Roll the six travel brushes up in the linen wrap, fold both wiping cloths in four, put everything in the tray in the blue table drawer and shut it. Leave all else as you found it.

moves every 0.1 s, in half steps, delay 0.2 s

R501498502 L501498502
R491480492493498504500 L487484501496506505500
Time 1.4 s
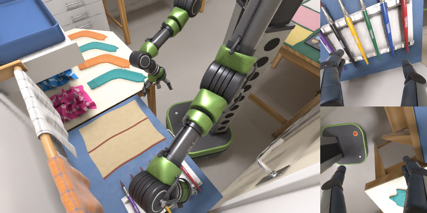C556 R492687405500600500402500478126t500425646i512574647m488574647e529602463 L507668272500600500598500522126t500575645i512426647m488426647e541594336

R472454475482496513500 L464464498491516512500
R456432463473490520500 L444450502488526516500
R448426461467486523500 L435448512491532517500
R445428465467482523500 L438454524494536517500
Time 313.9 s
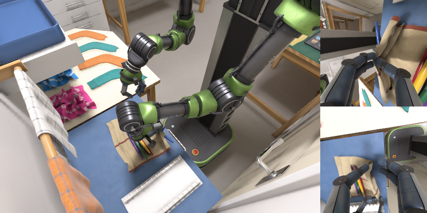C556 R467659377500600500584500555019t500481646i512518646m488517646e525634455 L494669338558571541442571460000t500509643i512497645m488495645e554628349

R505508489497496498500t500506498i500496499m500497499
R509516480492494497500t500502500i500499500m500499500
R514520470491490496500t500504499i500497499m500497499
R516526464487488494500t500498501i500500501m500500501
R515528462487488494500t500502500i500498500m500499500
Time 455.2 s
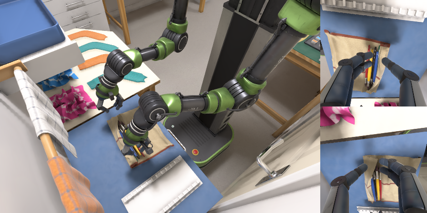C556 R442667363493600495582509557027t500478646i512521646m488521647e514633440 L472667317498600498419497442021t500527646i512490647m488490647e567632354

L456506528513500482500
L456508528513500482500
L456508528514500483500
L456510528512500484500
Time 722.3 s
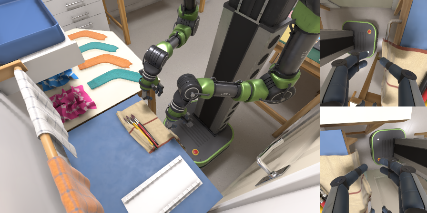C556 R488679390516598512579480557027t500478645i512521647m488521647e532632469 L517679350517598512421521443027t500522645i512479647m488478647e606632362

hold
R502488501 L502490501
R502476501 L500478500
R500458500 L500458500
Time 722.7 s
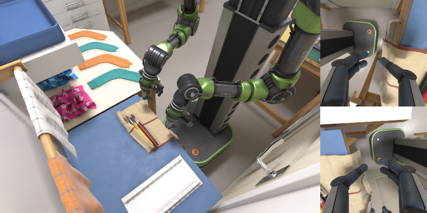C556 R488679390516598512579480557027t500478645i512521647m488521647e532632469 L517679350517598512421521443027t500522645i512479647m488478647e606632362

R497446498 L497446498
R481446492497502500500 L487444484500500503500
R464454484496502502500 L474454467499498504500
R447470477493502503500 L463470452500498507500
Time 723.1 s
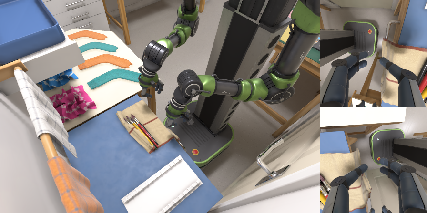C556 R488672390516598512580480557027t500478645i512522647m488521647e532632468 L516673350517598512421521443027t500522645i512479647m488478647e605632362

R438482473492502504500 L458484445499498509500
R434492472491504506500 L456492441497498510500
R434498472491504506500 L456496441497498510500
R434500472491502506500 L457500443497498510500
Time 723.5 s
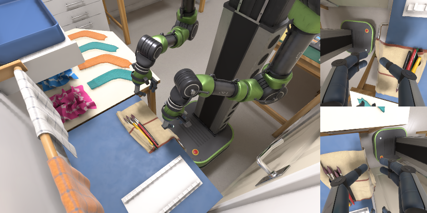C556 R480666386515599508580483557027t500478645i512522647m488521647e529633461 L511667343513598512421518442027t500522645i512479647m488478647e598633363

R434500472491502506500 L459500441497496510500
R435500474491502506500 L457502440497496510500
R435500474490504507500 L457502440497496510500
R435500471490504507500 L456500441496498512500
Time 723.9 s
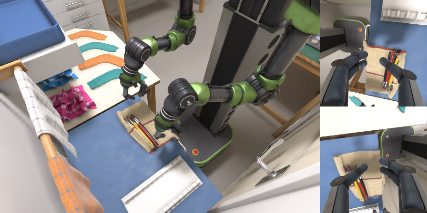C556 R467666380513599502582488556027t500478645i512522647m488521647e526634454 L502666332507599512421512440027t500522645i512479647m488478647e591634362

R435500471491504506500 L457500443496498512500
R438500473491502506500 L459500444497498510500
R443500477491502506500 L461500448497496510500
R454500482494502505500 L470500459
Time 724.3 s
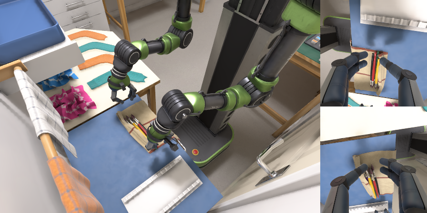C556 R455666375509600496583495555027t500478645i512522647m488521647e520634448 L494667321500599510421506439027t500522645i512479647m488478647e584634359

R468498487495502504500 L479500471498498506500
R483498493
R494498498
hold
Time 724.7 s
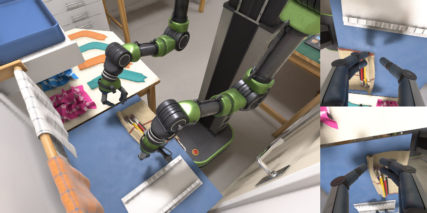C556 R446667371507599492584499554027t500478645i512522647m488521647e516634444 L488667312495599509422502438027t500522645i512479647m488478647e579634356

L502498501
hold
Lt500494501i500495500m500494500
Lt500489498i500490502m500490502
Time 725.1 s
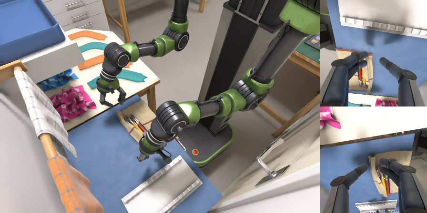C556 R445666370506599491584500554027t500478645i512522647m488521647e516634443 L487667312494599509422501437027t500522645i512479647m488478647e578634356

Lt500487496i500490502m500490502
Lt500487495i500490501m500490501
L502500501t500488494i500490501m500490501
Lt500489495i500490501m500490501
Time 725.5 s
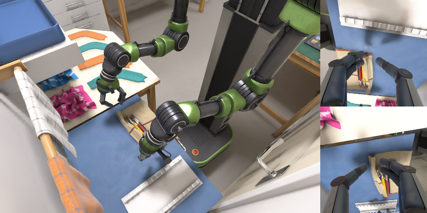C556 R445667370506599491584500554027t500478645i512522647m488521647e516634443 L487667312494599509422501437025t500511643i512470649m488469648e578634356

Lt500490495i500490500m500490500
Lt500491496i500490500m500490500
Lt500492496i500490499m500490499
Lt500492496i500490499m500490499
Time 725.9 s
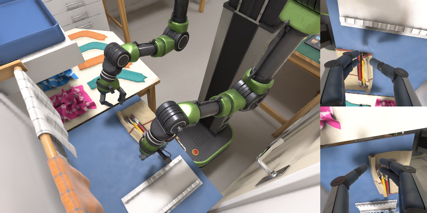C556 R445667370506599491584500554027t500478645i512522647m488521647e516634443 L487667311494599509422501437023t500497636i512457649m488456649e578634356

Lt500493497i500490499m500490499
Lt500495498i500490499m500490499
Li500490499m500490499
Li500491498m500492498
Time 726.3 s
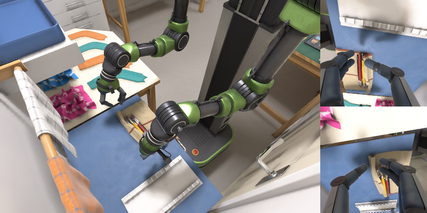C556 R445667370506599491584500554027t500478645i512522647m488521647e516634443 L487667312494599509422501437026t500489633i512447648m488446648e578634356

Lt500517509i500500499m500501499
L503500502498500503500t500534513i500509499m500510499
L505500503493500507500i500511500m500511500
L509504509486498512500i500511500m500512500
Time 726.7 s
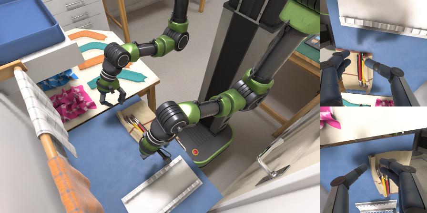C556 R445667370506599491584500554027t500478645i512522647m488521647e516634443 L487667311494599509422501437038t500495637i512440647m488440647e578634356

L510504510483498517500i500511500m500512500
L515508510481498520500i500511500m500512500
L515508510479498522500i500511500m500512500
L515510513478498524500i500512500m500512500
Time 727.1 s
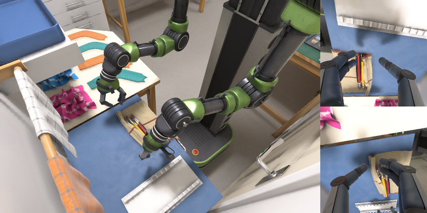C556 R445667370506599491584500554027t500478645i512522647m488521647e516634443 L488668312486599501423490437049t500521645i512454647m488455647e584634359

L516510512478496524500i500512500m500512500
L516510512477496523500i500512500m500512500
L515510510477498523500i500513500m500512500
L514512512477498523500t500499500i500501500m500501500
